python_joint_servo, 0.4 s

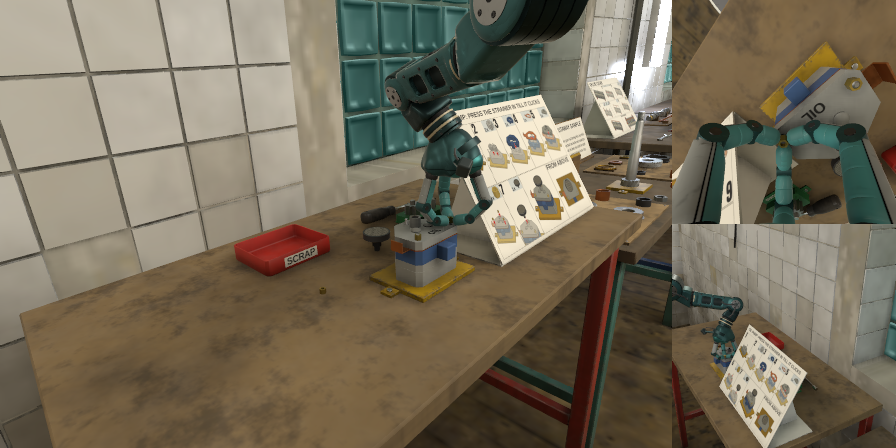R joints 16 47 31 -25 -110 -40, 519 -171 91, 0 0 -100, 92 38 0, 10, tips 0 -14 136, 11 7 136, -11 7 136. Torso joints 841. Base. Camera 70 353 346, 79 -51 -34, -56 -82 -8
arm.servo_j([0.276, 0.821, 0.549, -0.440, -1.917, -0.703])
arm.gripper.move(0.010)
arm.move_thumb(0.000, -0.014, 0.136)
arm.move_index(0.011, 0.007, 0.136)
arm.move_middle(-0.011, 0.007, 0.136)
torso.move(0.841)
base.move(0.000, 0.000, 0.000)

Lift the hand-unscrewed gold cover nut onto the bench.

arm.servo_j([0.233, 0.636, 0.918, -0.655, -1.799, -1.257])
arm.gripper.move(0.000)
arm.move_thumb(0.000, -0.007, 0.132)
arm.move_index(0.002, 0.001, 0.130)
arm.move_middle(-0.002, 0.002, 0.130)
